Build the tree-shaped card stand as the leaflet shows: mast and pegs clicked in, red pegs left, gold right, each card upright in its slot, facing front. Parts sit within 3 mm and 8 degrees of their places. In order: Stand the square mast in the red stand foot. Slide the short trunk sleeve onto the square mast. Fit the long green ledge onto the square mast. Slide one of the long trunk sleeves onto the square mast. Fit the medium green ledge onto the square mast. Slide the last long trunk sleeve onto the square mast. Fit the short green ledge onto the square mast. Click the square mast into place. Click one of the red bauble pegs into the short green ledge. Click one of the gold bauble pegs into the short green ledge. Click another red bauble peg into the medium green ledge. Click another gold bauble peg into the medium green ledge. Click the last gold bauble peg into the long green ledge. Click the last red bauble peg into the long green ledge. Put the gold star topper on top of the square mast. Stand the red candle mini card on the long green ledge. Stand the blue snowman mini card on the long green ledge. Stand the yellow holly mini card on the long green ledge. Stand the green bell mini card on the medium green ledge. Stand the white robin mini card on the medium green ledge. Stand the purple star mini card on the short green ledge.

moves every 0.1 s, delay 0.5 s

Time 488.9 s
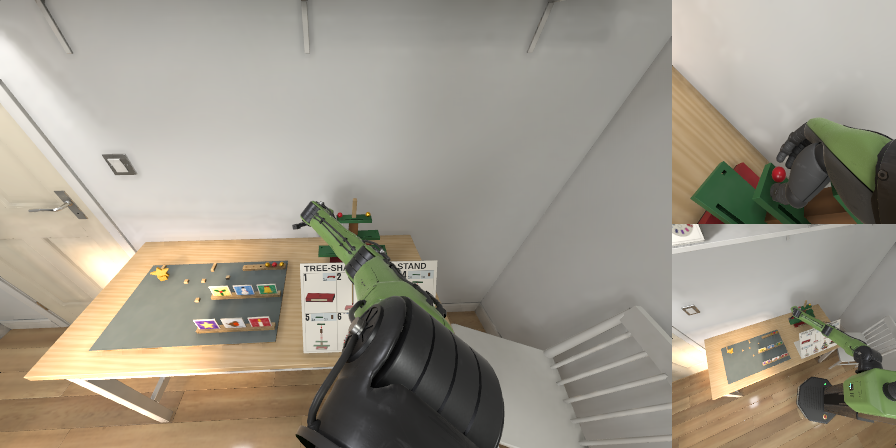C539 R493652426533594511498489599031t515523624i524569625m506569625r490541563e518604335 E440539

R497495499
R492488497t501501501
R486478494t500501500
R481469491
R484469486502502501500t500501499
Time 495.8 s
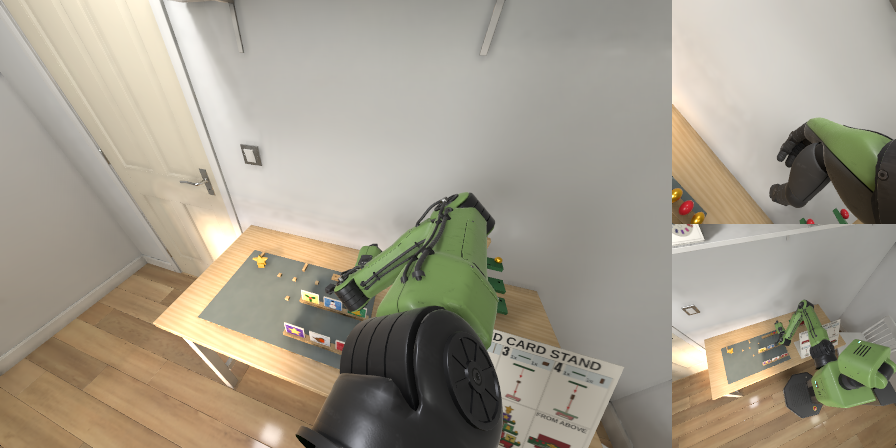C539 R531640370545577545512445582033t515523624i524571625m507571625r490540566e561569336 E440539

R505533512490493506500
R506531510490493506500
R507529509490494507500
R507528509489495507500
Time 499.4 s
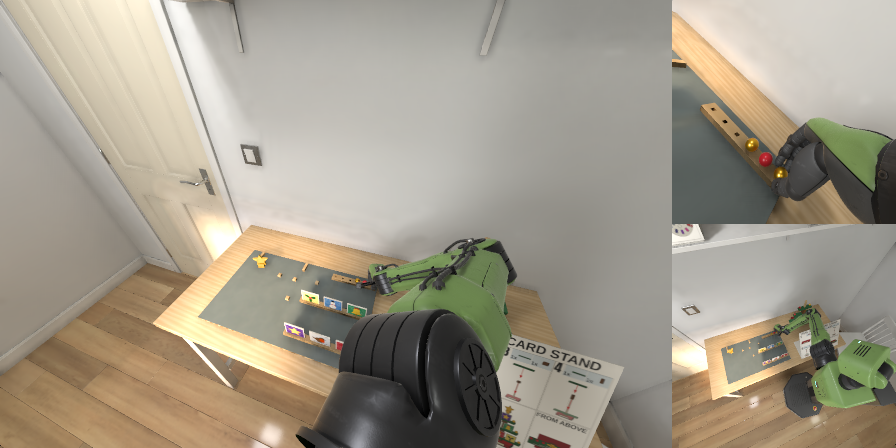C539 R536686383501599510505490599017t515530625i524561625m506563626r490540566e572586321 E440539

Ri499496499m500496499r500500497
Rt501509498r500500497
Ri499495498m500495498
Rr500500497
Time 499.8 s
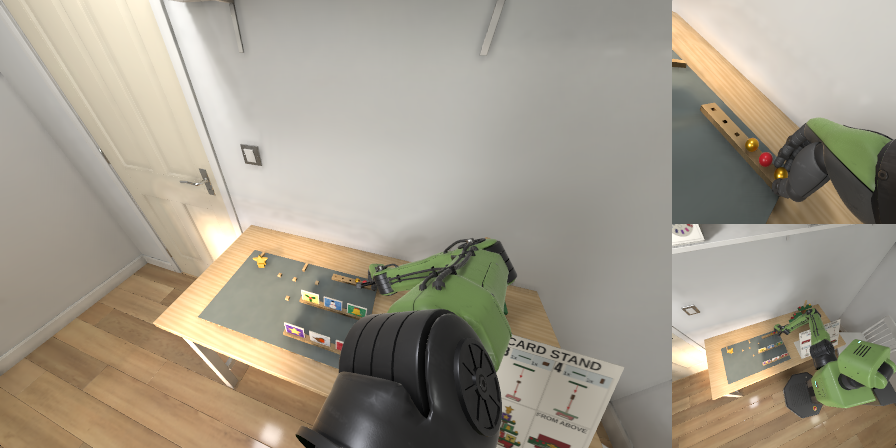C539 R536686384501599510505490599015t515532624i524560626m506562625r490540565e572586321 E440539

Rr500501497
Rt500505499i500498500m500498499r500500499
Rt500501500i500500501m500500501r500500502
Rt500499500i500502500m500502500
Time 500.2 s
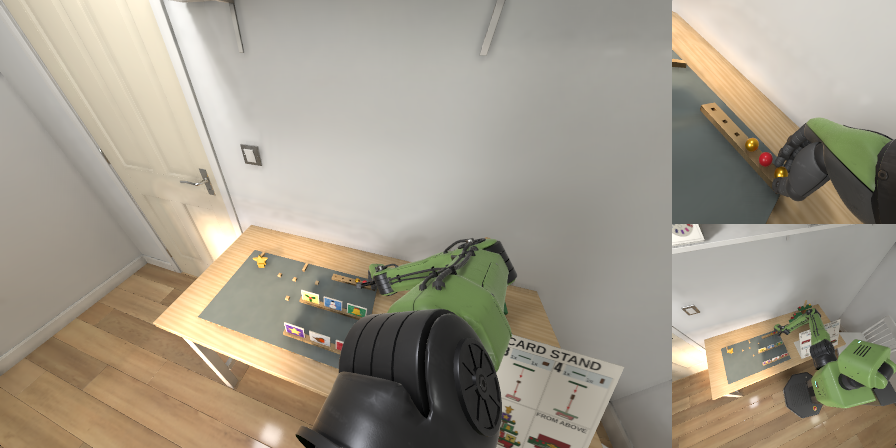C539 R536686384501599510505490599014t515532624i524560625m507562626r490541561e572586322 E440539

Rt500497500i500503500m500503500
Rt500496500i500504500m500504500
Rt500495500i500506500m500505500r500500501
Rm500503500r500499503
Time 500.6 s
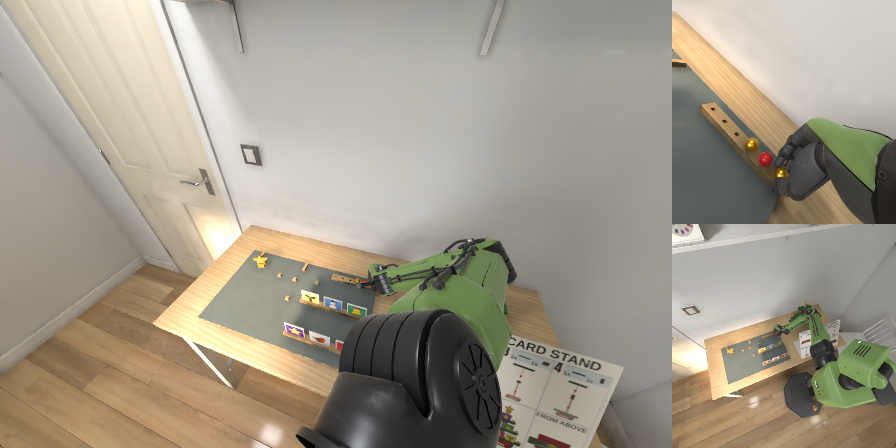C539 R536686384501599510505490599015t515531625i524561626m507562626r490541560e572586322 E440539

Rt500498500r500499504
Rr500500503
hold
Rr500500501
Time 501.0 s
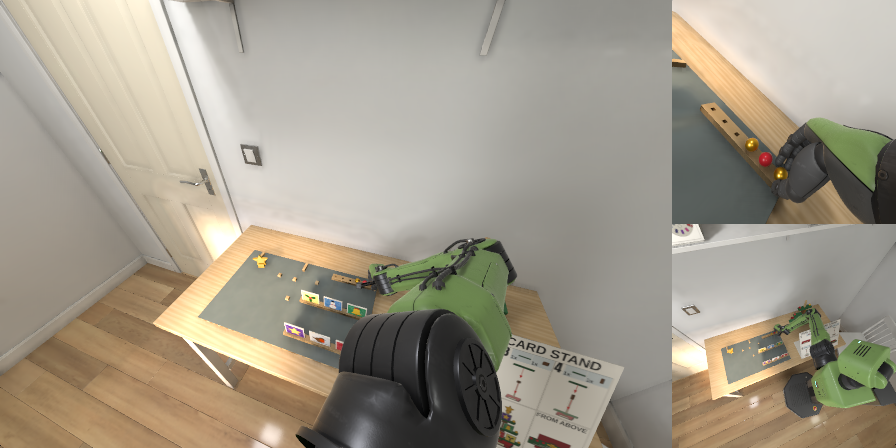C539 R536686383501599510505490599023t515527625i524565626m507567626r490541561e572586321 E440539

hold
hold
hold
R501500500
hold
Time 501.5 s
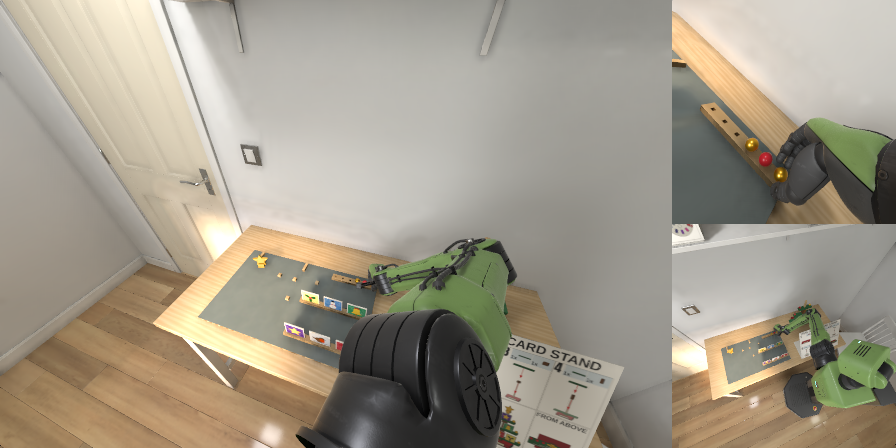C539 R536686384501599510505490599028t515525625i524568625m507568626r490540566e572586321 E440539

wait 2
Rt500507500i500495500m500494500
hold
Rt500507500i500495500m500494500
Rt500506500i500495500m500494500
Rt500501499i500495500m500499499
Ri500497500
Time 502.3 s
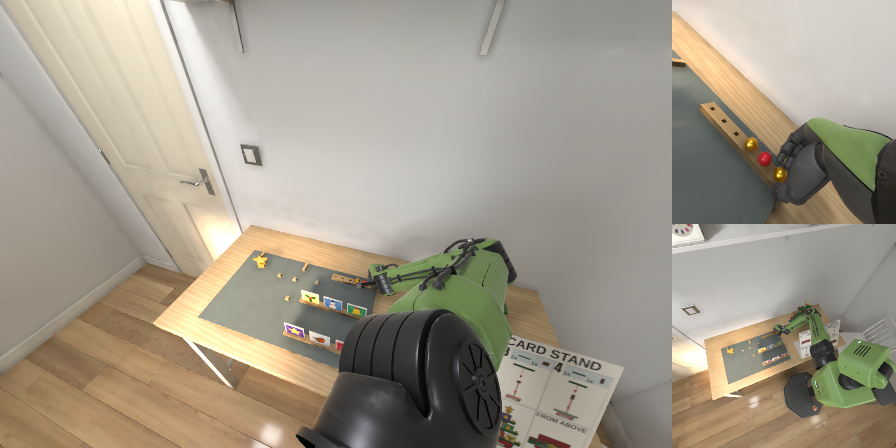C539 R536686384501599510505490599026t515526625i524567625m507567626r490540566e572586321 E440539

Rt501509497i499498499m499496498
Rt501514496i499497498m499494498r500500497
hold
Rt501512497i499495498r500500497
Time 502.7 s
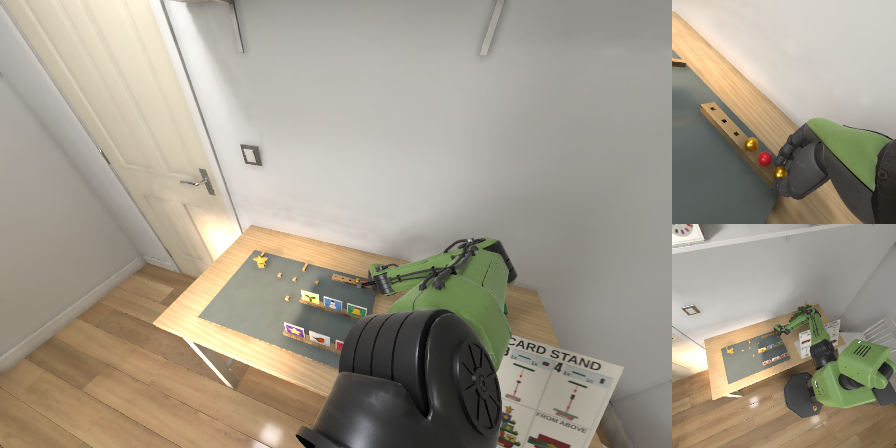C539 R536686384501599510505490599016t515531626i524561626m507562626r490540566e572585322 E440539

Rr500500497
Rr500500497
hold
Rr500501497
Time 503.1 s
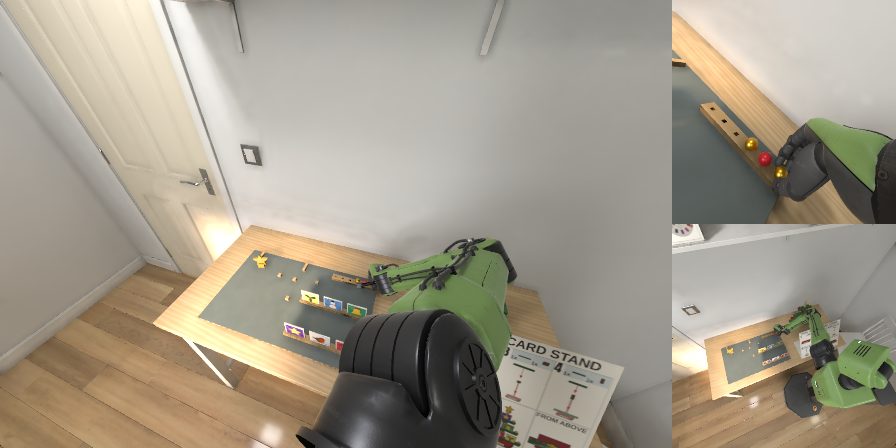C539 R536686384501599510505490599014t515532624i524562625m506561625r490540564e572586322 E440539

hold
R500498500
R500493500t501511497r500501498e500493500
R500488500e500489499
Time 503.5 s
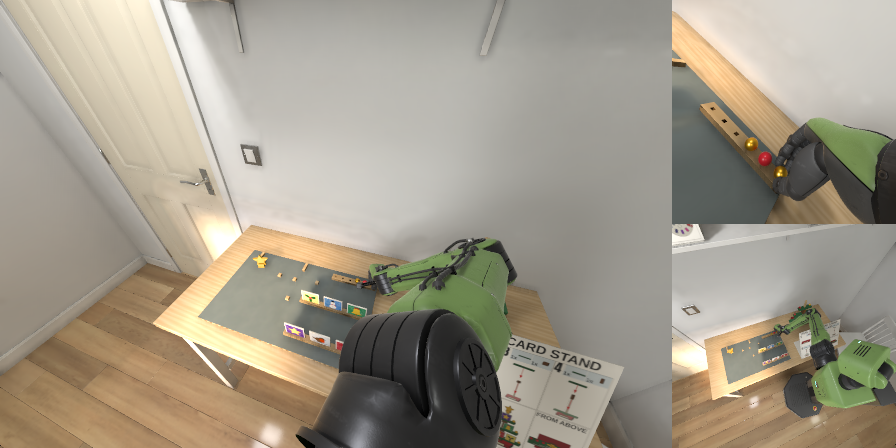C539 R536686384501599510505490599014t515533624i524561625m506561625r490540560e572586322 E440539

R499488500e500490498
Rr500501499
R500499500
hold
hold
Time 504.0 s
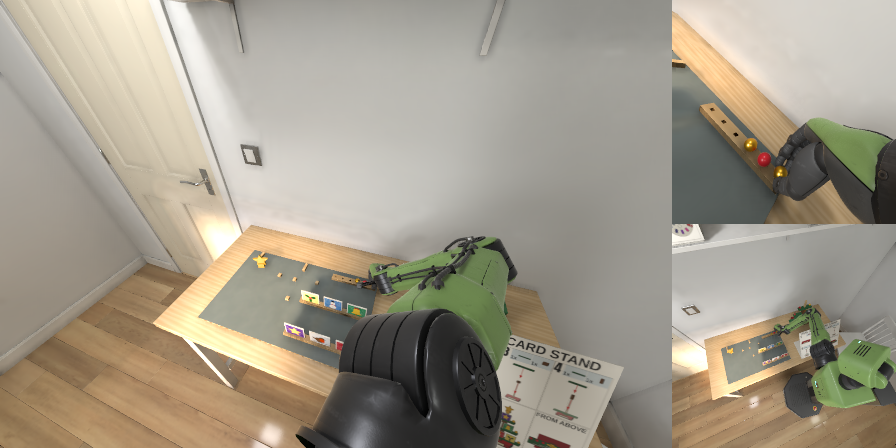C539 R536685383501599510505490599014t515533624i524562625m506561625r490541557e572584322 E440539

hold
R500497499
R500495500
R500492501
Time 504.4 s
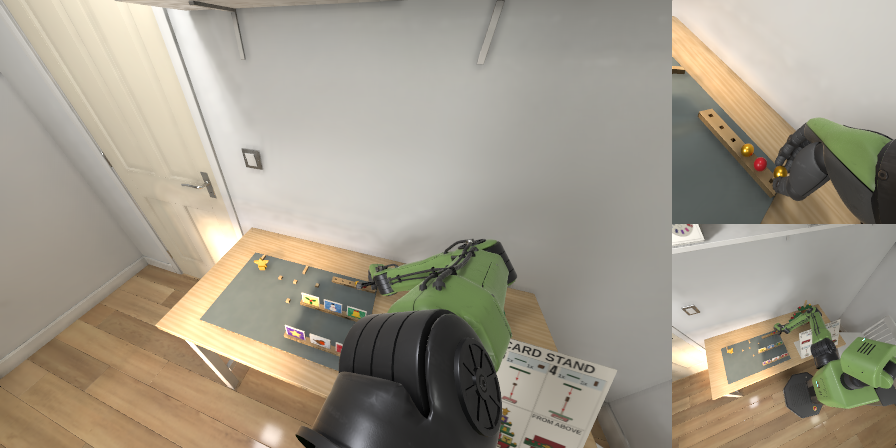C539 R536686384501599510505490599014t515533624i524562625m506561625r490543556e572586321 E440539

R500489500
R500486499
R499483499500501498500
R497483498503502496500t500510497r500501500
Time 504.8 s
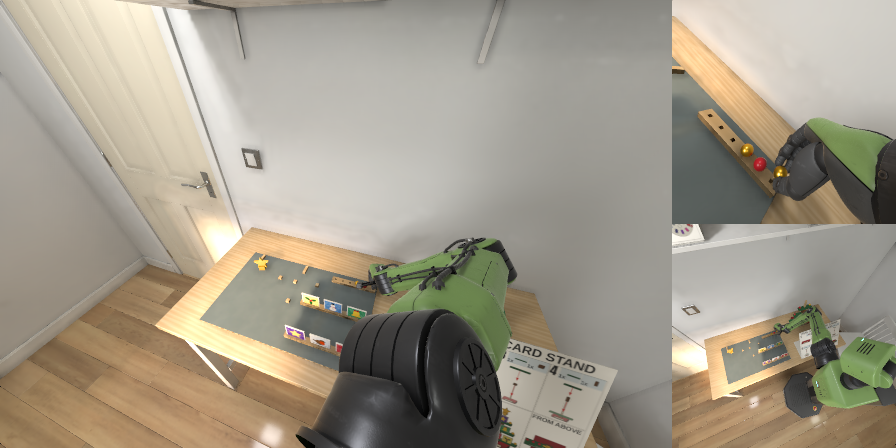C539 R536685384501599510505490599014t515533624i524562625m506561625r490543556e571584323 E440539

R493484496504503496500
R484487493503501500500t500512497i499494498m500494498
R476493490500498503500
R478504485494495506500t501513497i499493498m500493498
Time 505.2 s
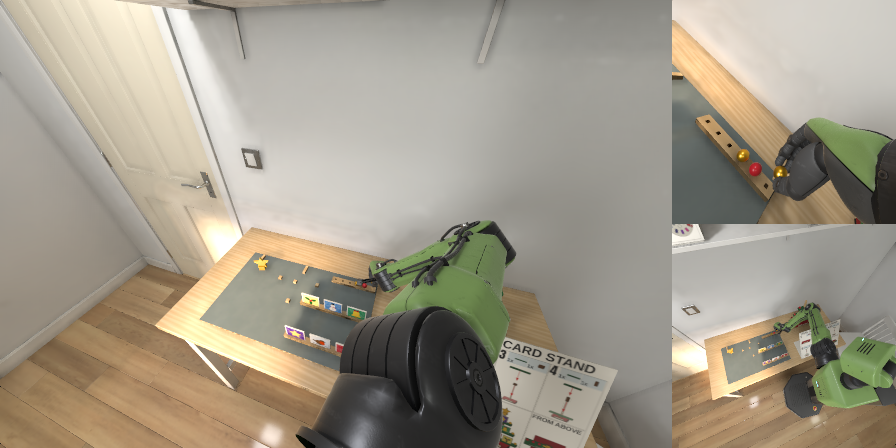C539 R536680384501599510506490599014t515533624i524562625m506561625r490543556e567573330 E440539

R484512482489493507500
R492510487492495505500t501514496m500492497
R497504495497498502500
hold
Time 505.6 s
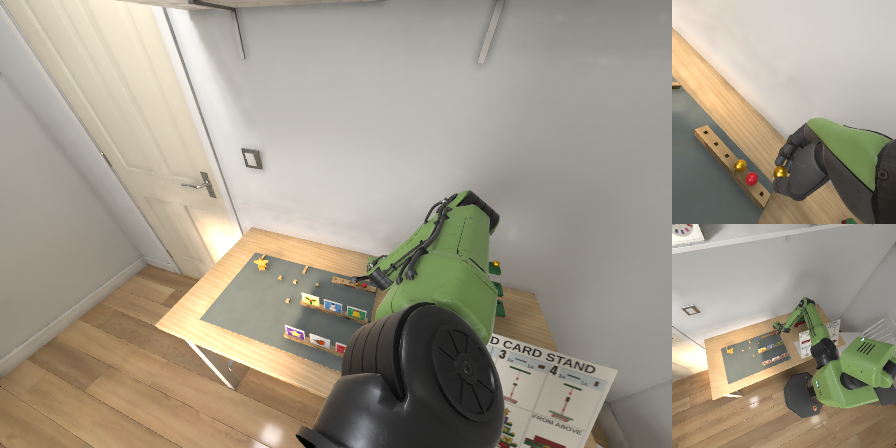C539 R531674382504599514507485599014t514533624i524561625m506561625r490544556e562567336 E440539

hold
hold
hold
R501500500
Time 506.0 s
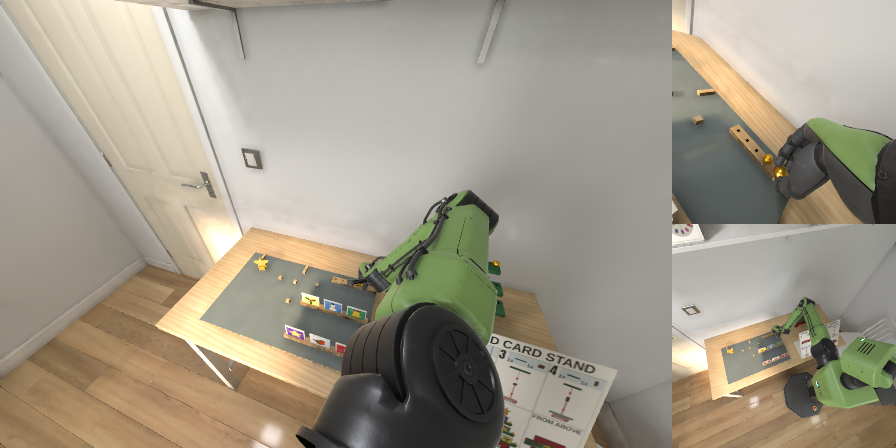C539 R525677376495600504501496600013t514533625i524561625m506561626r490544556e563568335 E440539

hold
hold
hold
R500498500e500498500
R500492500t502514496e500493500
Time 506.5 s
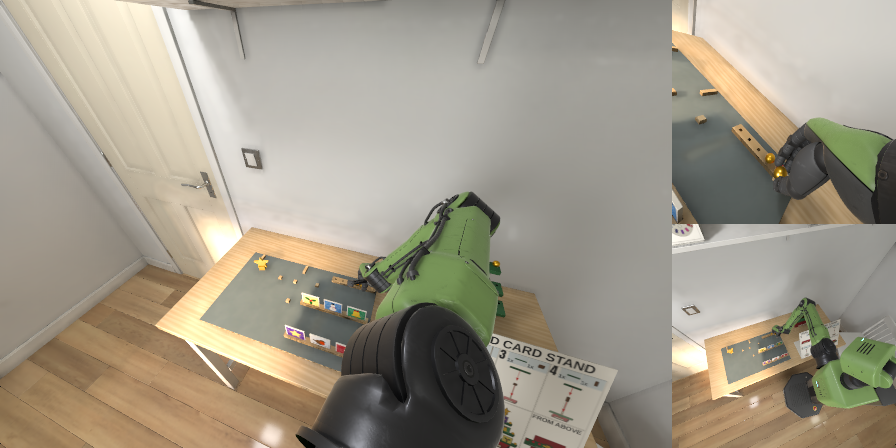C539 R525677376495600504501496600013t514533625i524561625m507561626r490544556e563568335 E440539

R500485500e500485500
R500477499e493474506
R500472499e486467510
R500472500e488469508
R501474500e495474503
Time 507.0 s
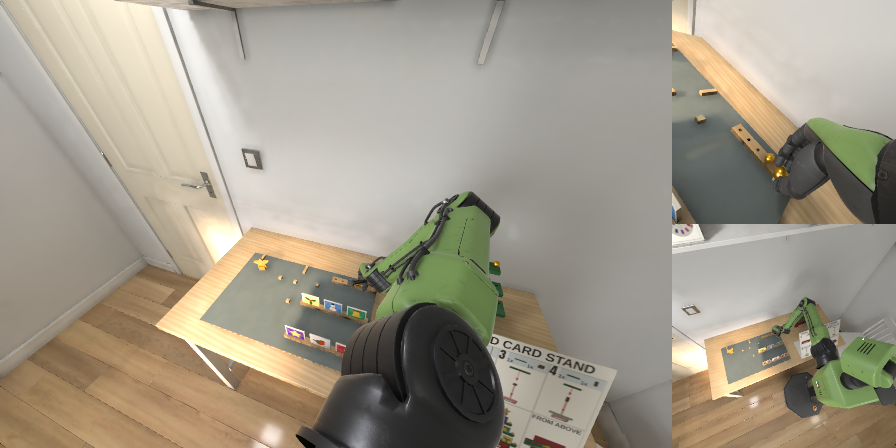C539 R525677376495600504501496600013t514533625i524561625m507561626r490544556e563568335 E440539

R502476499e500478500
R502475499e499477501
R502475499e500478500
R501478499e506482496
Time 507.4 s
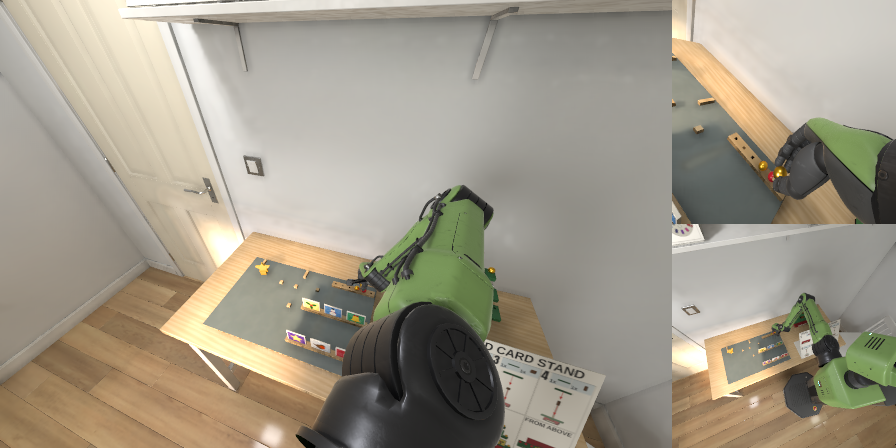C539 R524676376496600504501496600013t514533625i524561625m507561626r490544556e559565338 E440539

R501484499e516493488
R501492500e512499491
hold
hold
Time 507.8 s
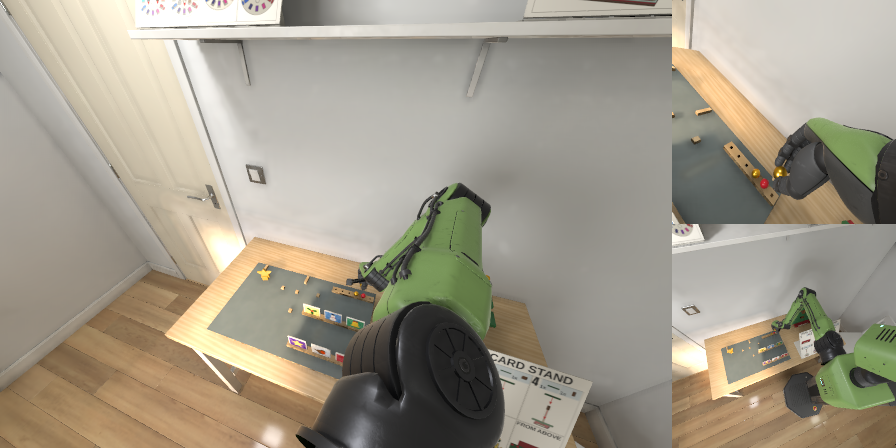C539 R524676376497600504501496600013t514533625i524561625m507561626r490544556e559565338 E440539

hold
hold
hold
Rt503514496i498493498 B500500494
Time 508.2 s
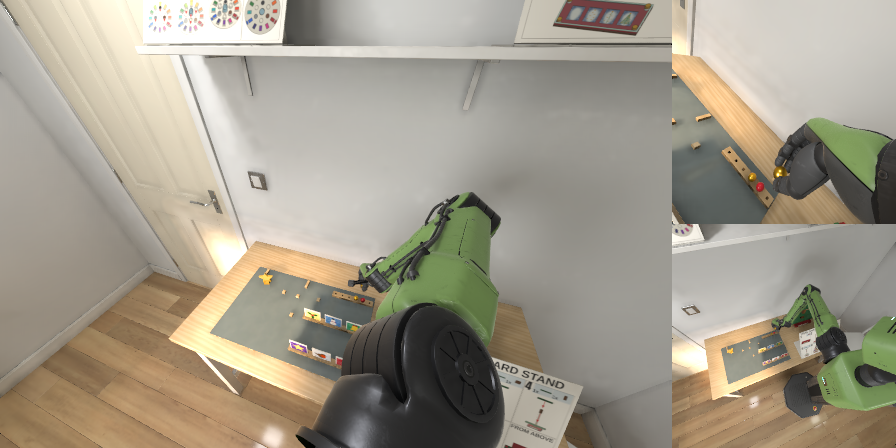C539 R525677376495600504501496600013t514533625i524561625m507561626r490544556e563568335 E440539

B500500482
B500500466
R501500499 B500500453
R502500499 B500500443
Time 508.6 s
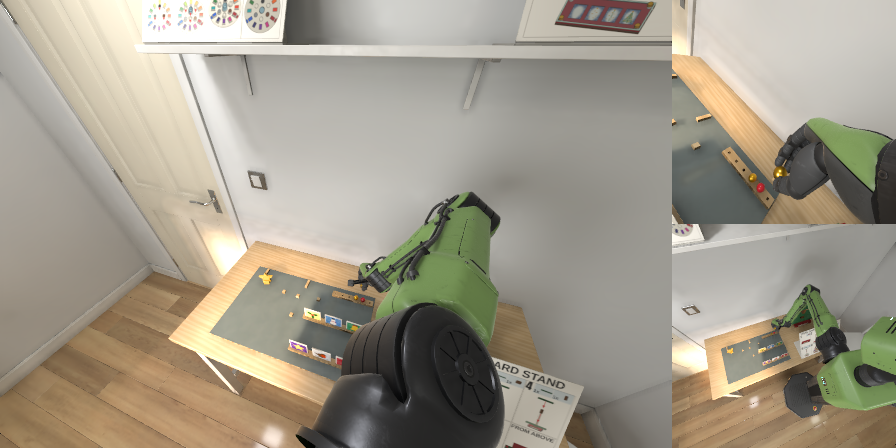C539 R525677376495600504501496600013t514533625i524561625m507561626r490544556e563568335 E440539

B500500435
B500500428
B500500425
B500500426
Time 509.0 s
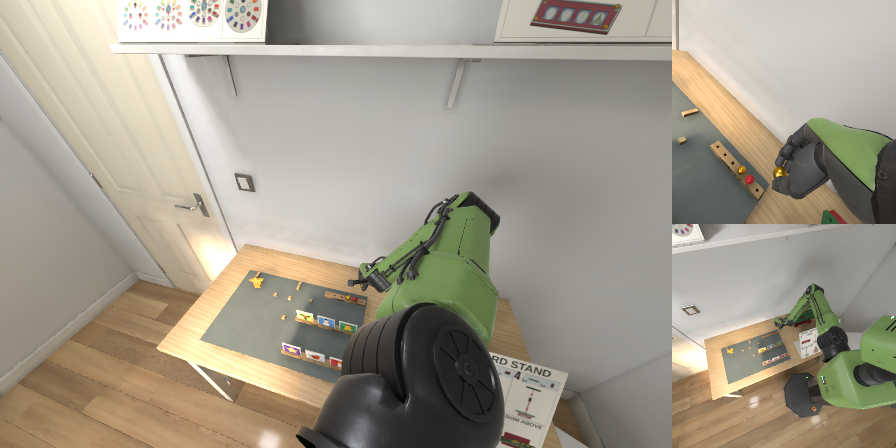C539 R525677376496600504501496600013t515533625i523561625m507561626r490544556e563568335 E440539

B500500430
B500500435
Rt501514496 B500500443
B500500454
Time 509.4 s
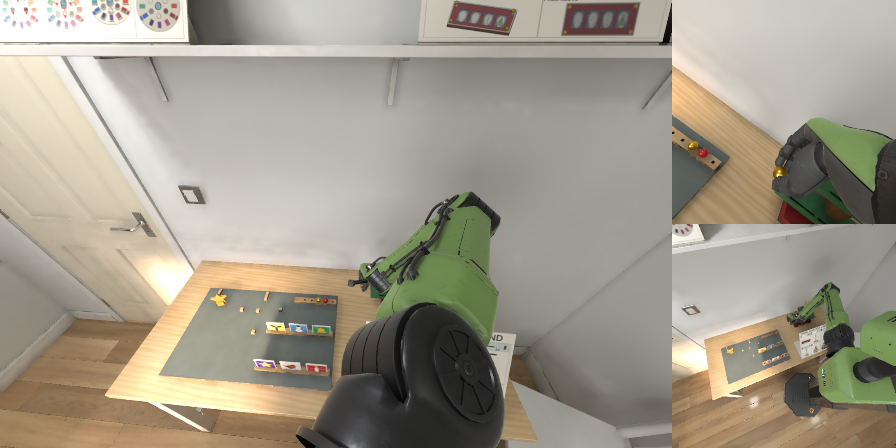C539 R525677376496600504501496600013t515533625i523561625m507561626r490544556e563568335 E440539

B500500467
B500500481
hold
R498499500
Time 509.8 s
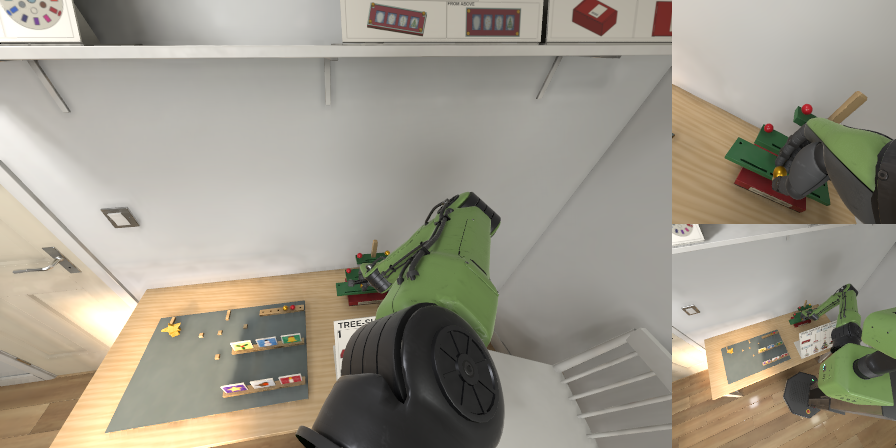C539 R525677376495600504501496600013t515533625i523561625m507561626r490544556e563568335 E440539

hold
hold
hold
R516504503500501497500
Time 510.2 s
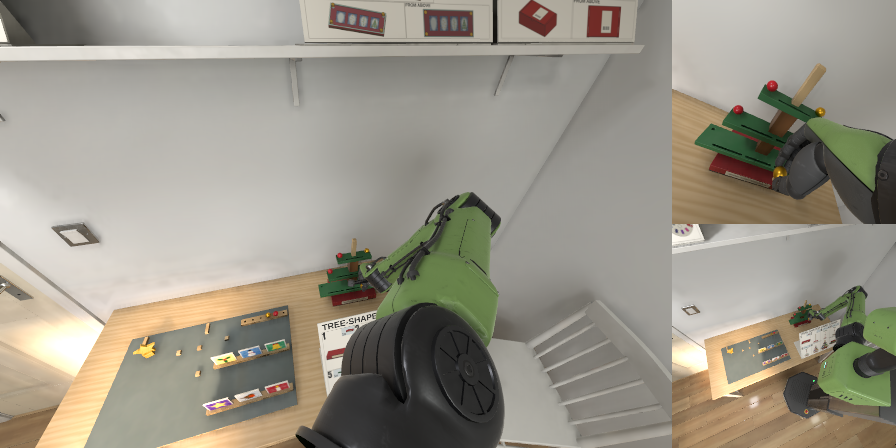C539 R525677376495600504501496600013t515533625i523561625m507561626r490544556e563568335 E440539

R532508508500502495500
R540507516501505495500t500514496
R540502523503506496500
R535496531504502494500
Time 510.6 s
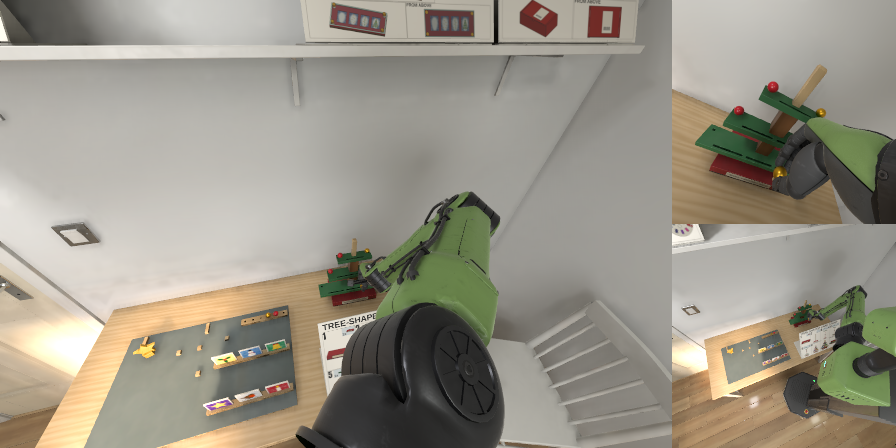C539 R525677376495600504501496600013t515533625i523561625m507561626r490544556e563568335 E440539

R527491536505498493500
R513487538505494494500
R500485537504492497500
R487485534504493502500
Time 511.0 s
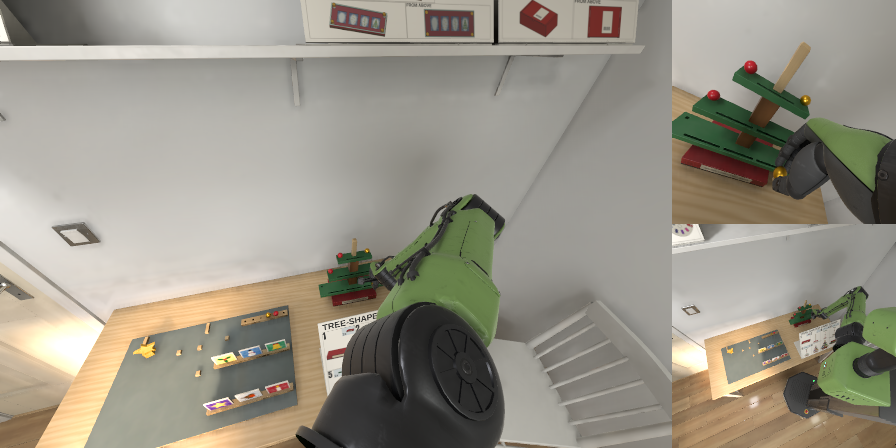C539 R540680383502600506506494600013t514533625i523561625m507561626r490544556e565569333 E440539

R480488528504494505500
R483496519503492505500
R490504511502491504500
R496511505501491503500
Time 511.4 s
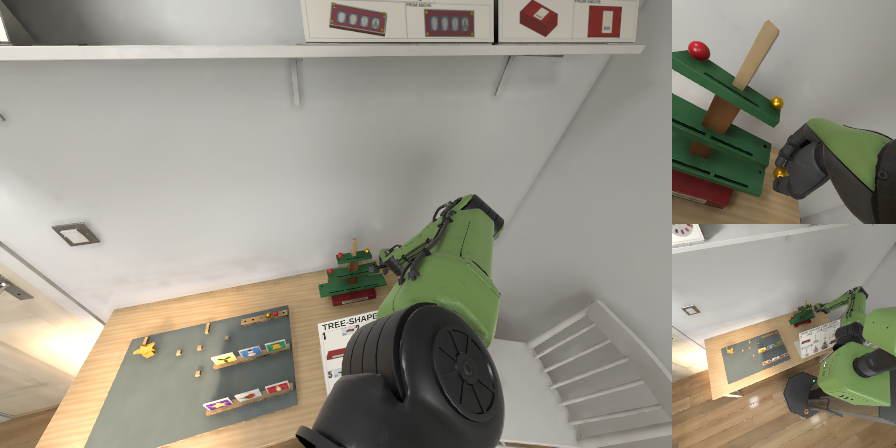C539 R547675399509599512498488599013t514533625i523561625m507561626r490544556e564568334 E440539

R499515502501492502500
R499514500502494501500
R499510500
R499505500501499500500
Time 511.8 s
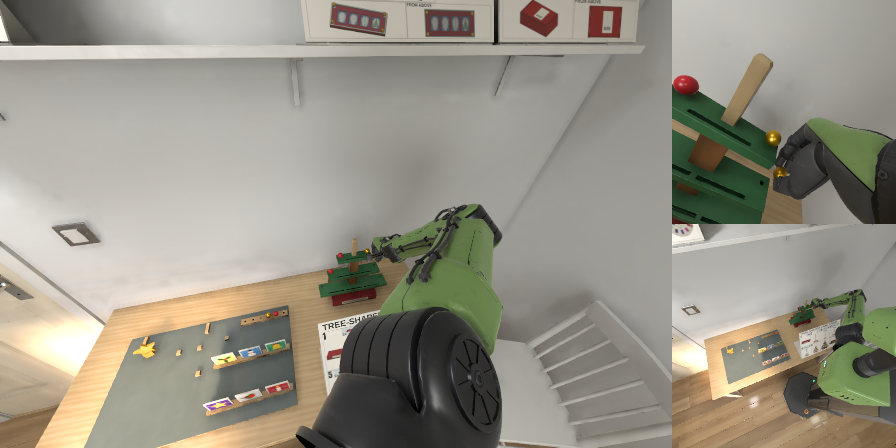C539 R541673408501599516488484598013t514533625i523561625m507561626r490544556e566576331 E440539

hold
hold
hold
R500501501501503500500
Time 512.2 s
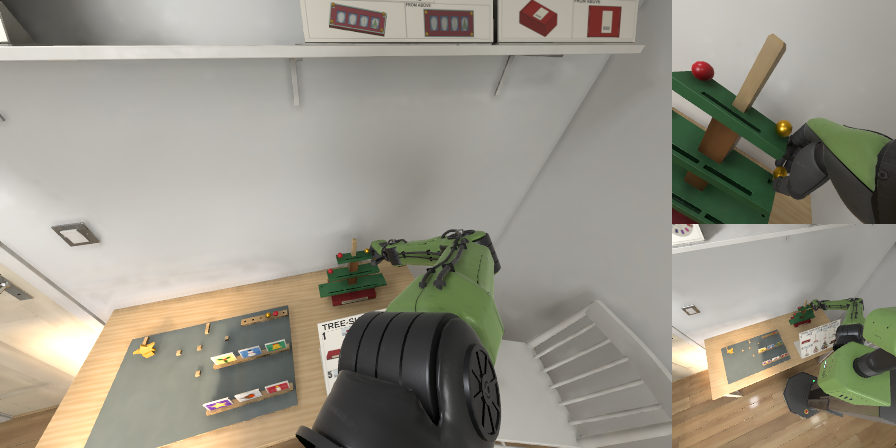C539 R540678408498598518479482596013t514533625i523561625m507561626r490544556e567586326 E440539

R499502501502506499500
R498501500502505499500
hold
hold
R500500499500500500500
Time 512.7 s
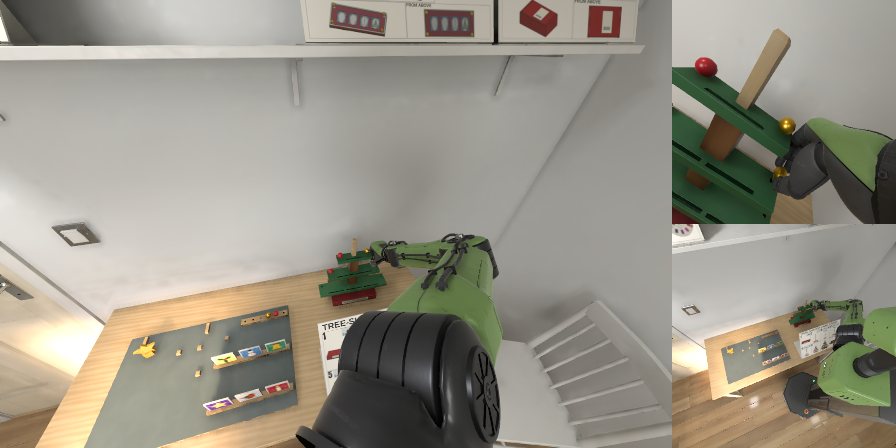C539 R540679408498598519480481596013t514533625i523561625m507561626r490544556e566587325 E440539

hold
R500499500
R500499500
hold
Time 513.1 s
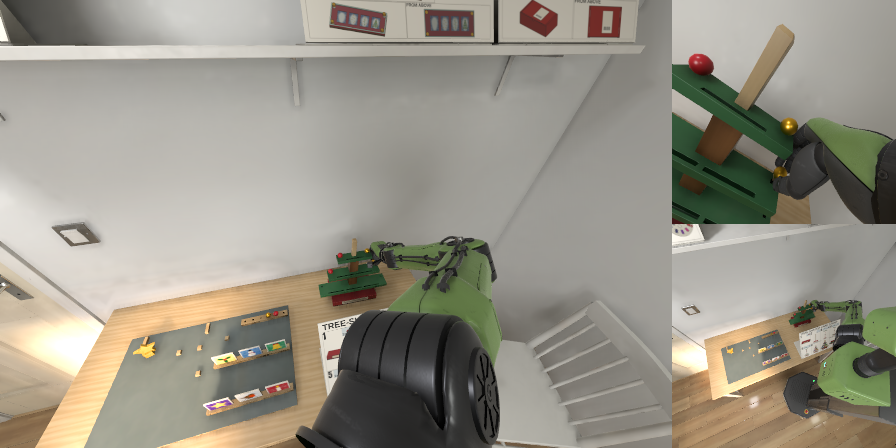C539 R540679408500598520485480597013t514533625i523561625m507561626r490544556e566588325 E440539

R499500499500499500500
hold
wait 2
R500500499500498500500
R501501499499497500500
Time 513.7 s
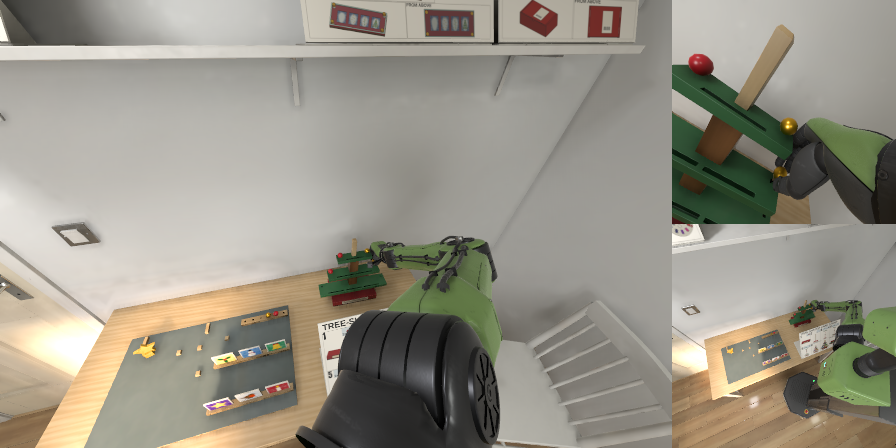C539 R540679408500598520484480597013t514533625i523561625m507561626r490544556e566588325 E440539

R501502500500497501500
R500503500500498501500
R500503500500499501500t502514495i499494498
R501503499500499501500
hold
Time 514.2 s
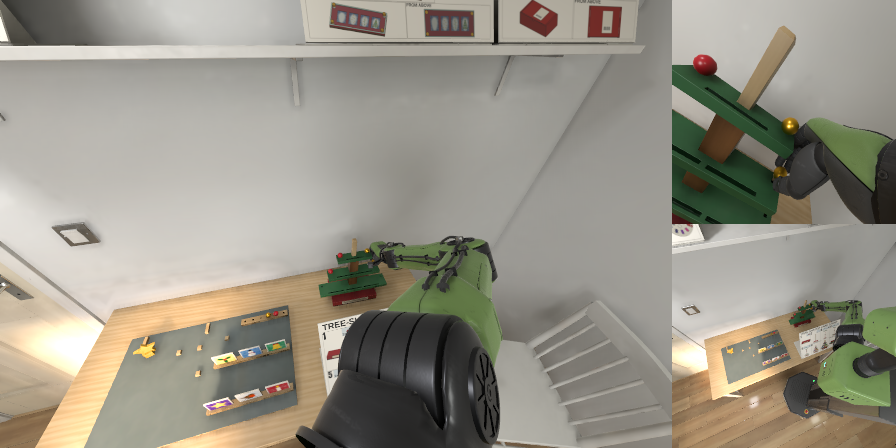C539 R540679408499598519482481596013t514533625i523561625m507561626r490544556e567588325 E440539

hold
hold
R501503499500501501500t503521493i499490497m499489495r500499500
R502505499500502502500t504528489i498487495m499485493
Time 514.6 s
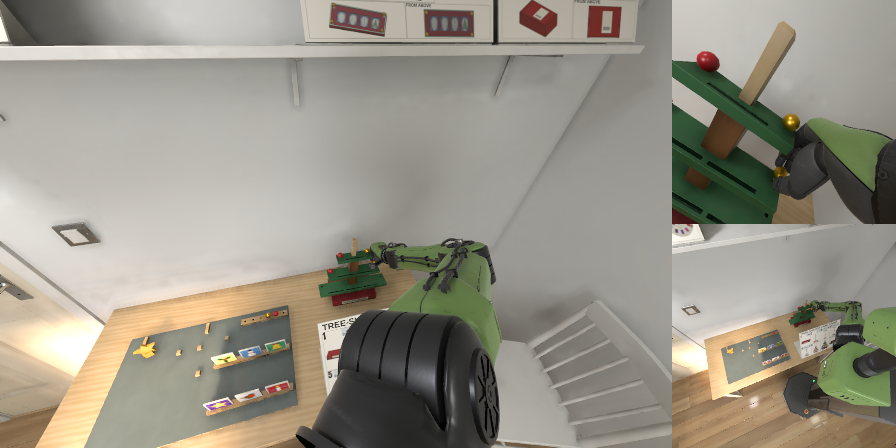C539 R540680408498598519480481596013t514533625i523561625m507561626r490544556e566590324 E440539

R501505499t504529489i498486495
R501504499
R501504499r500501500
R501504499
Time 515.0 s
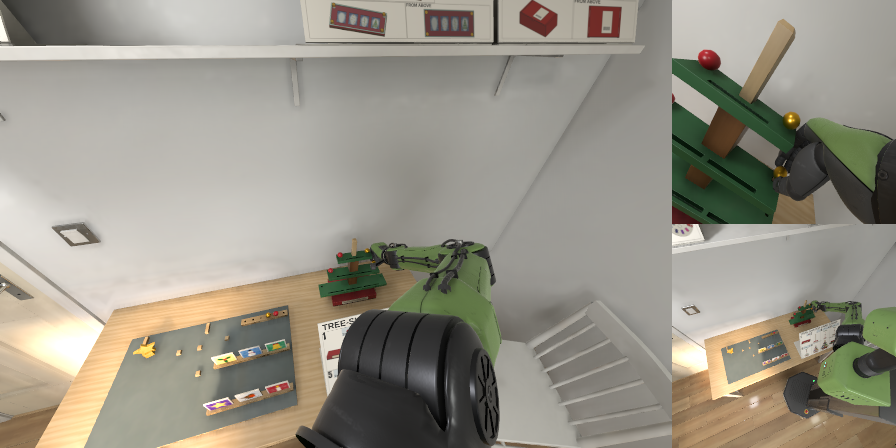C539 R540681408497598519480481596013t514533624i524561625m507561626r490543556e566590324 E440539

hold
hold
hold
R501504499500502501500
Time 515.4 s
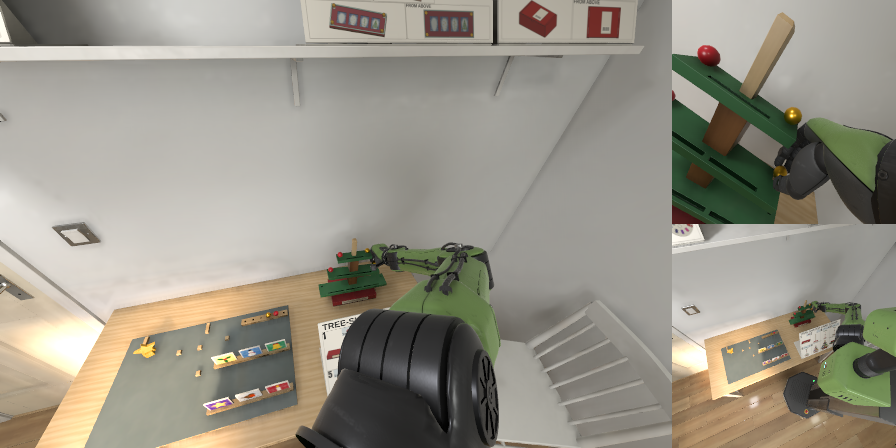C539 R541682408496598519482480596012t515534624i525560625m507561626r490543556e566592323 E440539

R501505498499504501500
R501506498t503527489
R501506498
R501507498
R501507498
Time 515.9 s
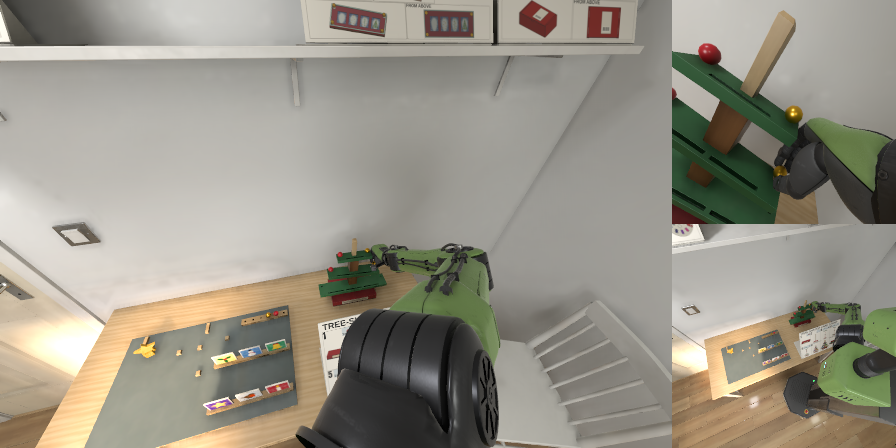C539 R541683408496598519483480596012t515534624i525560625m507561626r490544556e566593323 E440539

R501506499500499500500
Ri497488495m499486493
hold
hold
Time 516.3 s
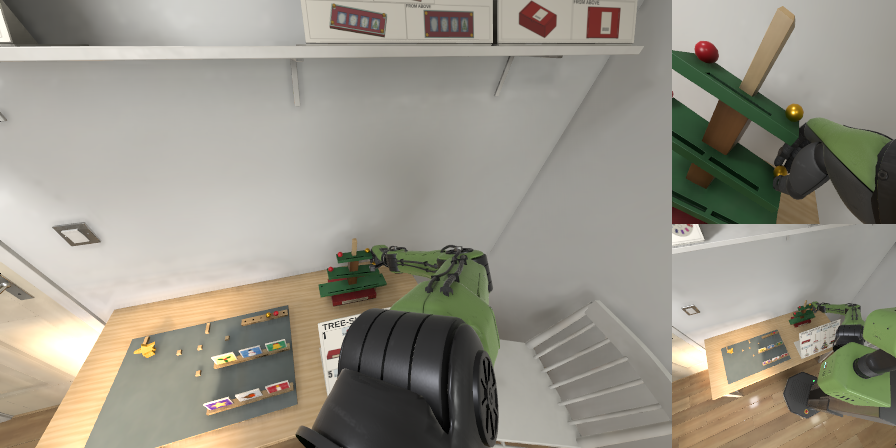C539 R541683408496598519485480597012t515534624i525561625m507561626r490544556e566594323 E440539

hold
R500503501500499499500t503525490i497487496m498486494
R499500502500499498500t503523491i497488496m498487494
R499498502500500497500t503521492i497489497
R499496501501501497500t503520493i498490497m500489495
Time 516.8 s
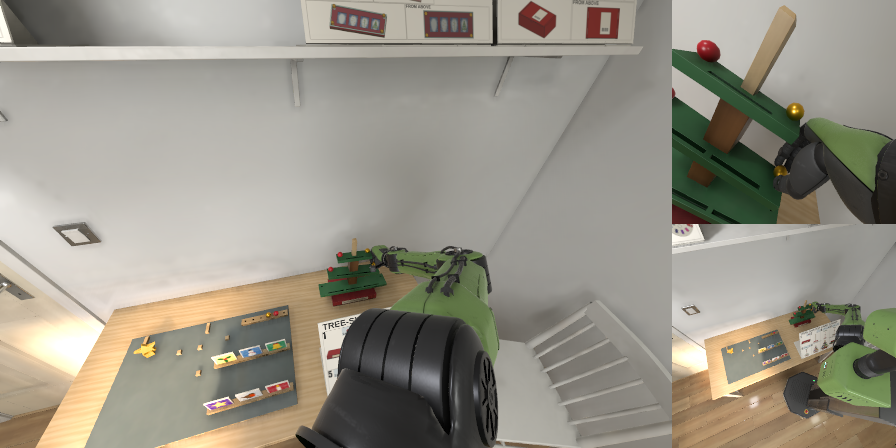C539 R541683408495598519484480597012t515535624i525561625m507562626r490544556e566594323 E440539

R499496501t502519493
R499497500m500490496
R500498499500501500500t502519493
Rt502518493m500491496
Ri498491497
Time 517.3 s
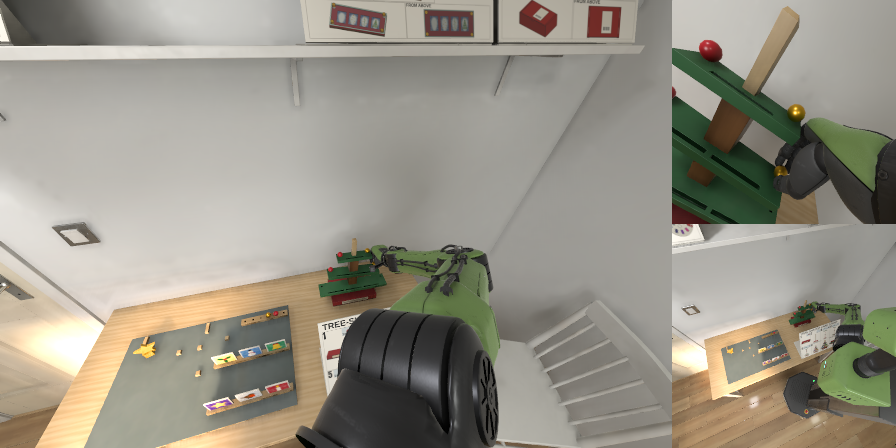C539 R541683407498598520483480597012t515535624i524562626m505561625r490544556e566592323 E440539

hold
hold
Rt500509497i499495498m500495498
Rt500500501i501500500m499500500
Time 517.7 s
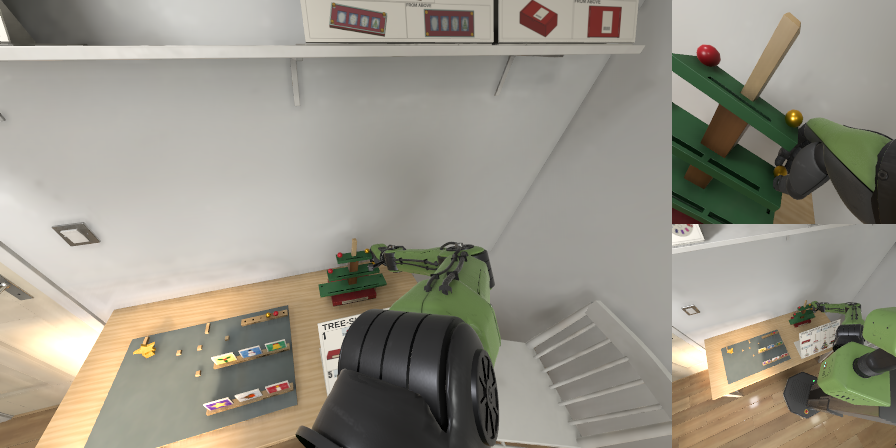C539 R540682408499598520484480597012t515534624i524561626m506561626r490544556e566591323 E440539

Rt500499500i500502500m500502500
Rt500498500i500503500m500503500
Rt500497499i499504500m500504500
Rt500492500i500507500m500507500r500499502
Ri500505500r500499505
Rt501495500r500499505
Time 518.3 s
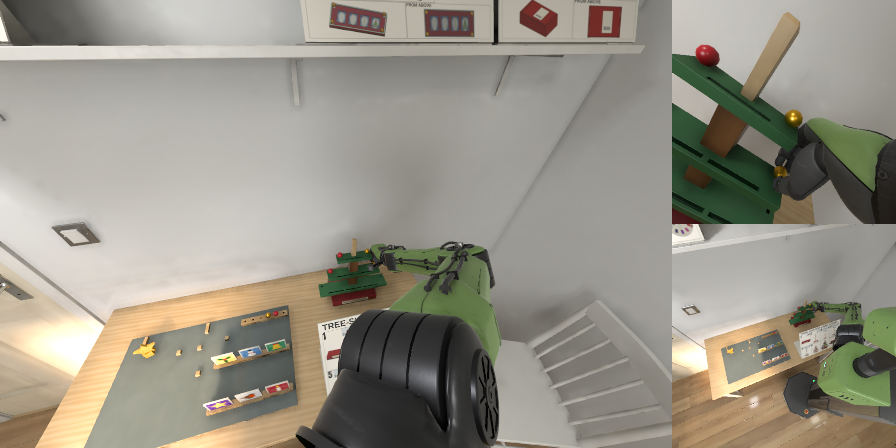C539 R540682408499598520484480597014t514532625i525562625m506561626r490544556e566591323 E440539

Rm500501500r500499505
Rt501498500r500499504
Rr500498504
hold
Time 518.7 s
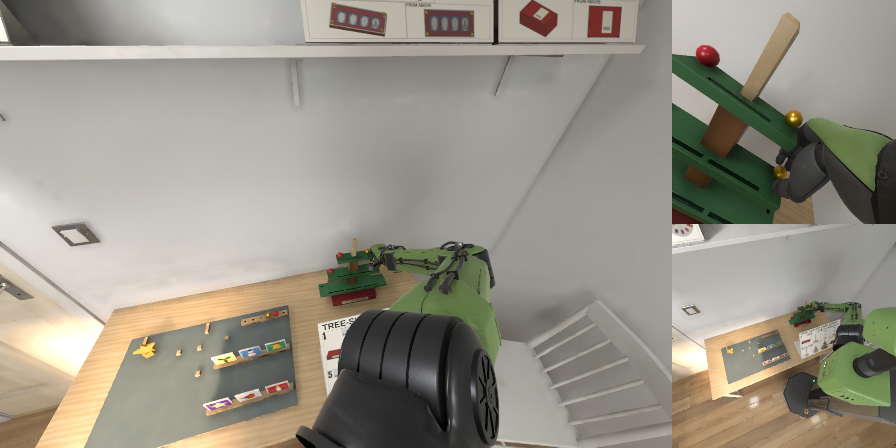C539 R540682408499598520484480597025t514528624i524568626m506567626r490543557e566591323 E440539

Rr500499502
hold
hold
R499501502501499500500
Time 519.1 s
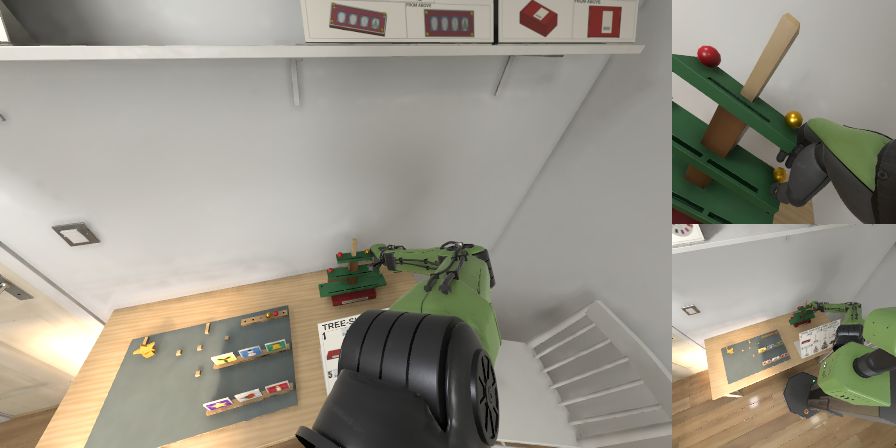C539 R540682408499598520484480597030t515525624i524569625m506570626r490541563e566591324 E440539

R498502504
R499502504
R499501504501500500500t500499500
hold
hold
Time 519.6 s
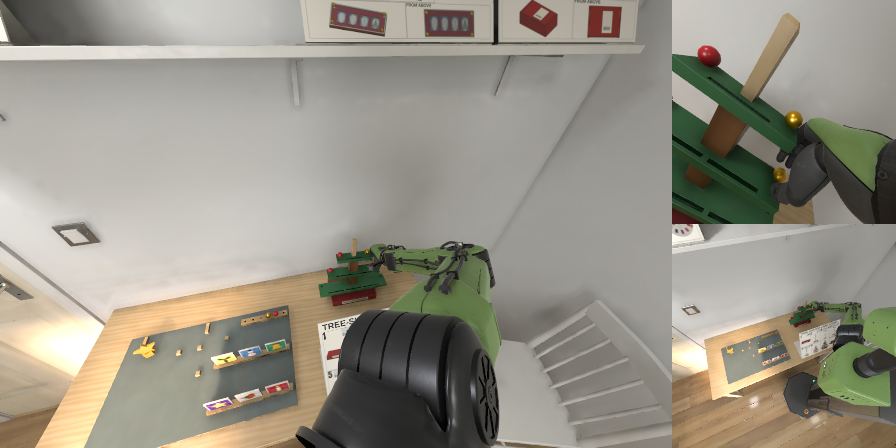C539 R540682408499598520484480597030t515524624i524569625m506570626r490540566e566591323 E440539

hold
R501490501499500500500t500501501
R501480501498500499500
R500475500498500498500t500501500
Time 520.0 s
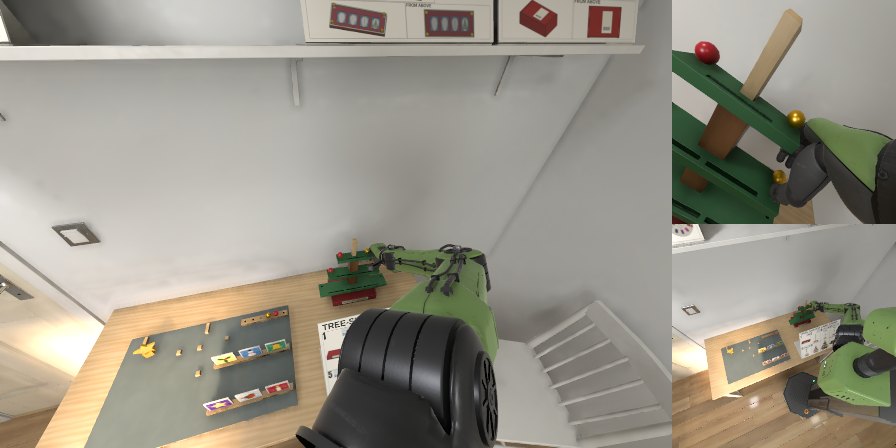C539 R540682409499598521483479596031t515523624i524569625m506570626r490540566e565593323 E440539

R499475499497501497500
R501479497496502495500
R505487493497504492500
R515498487499507490500
R524507480502508490500
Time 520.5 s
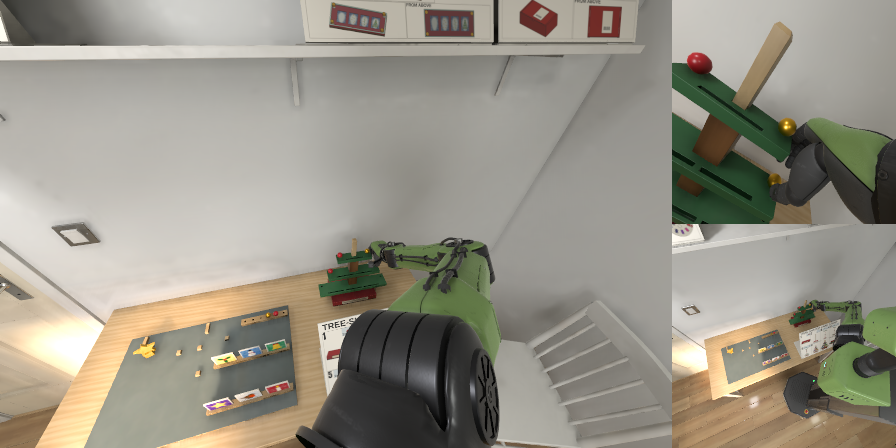C539 R540677409500598520483480597031t515524625i524569625m506570626r490540566e566583327 E440539

R522514468501507492500
R512517457499505494500
R497516453497501495500
R485513452496498496500
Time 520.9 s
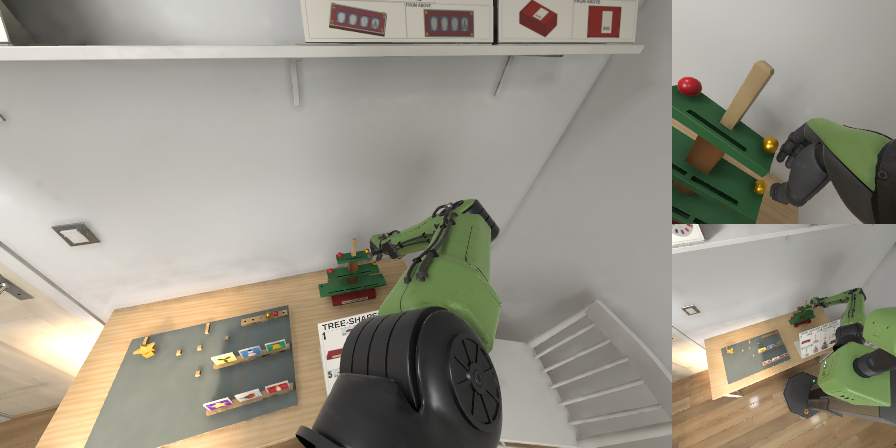C539 R542669408510598516486485598030t515524625i524569625m506570626r490540566e561567336 E440539

R476507453495495496500
R471501457496493496500
R468495467498493498500
R468491477500495500500
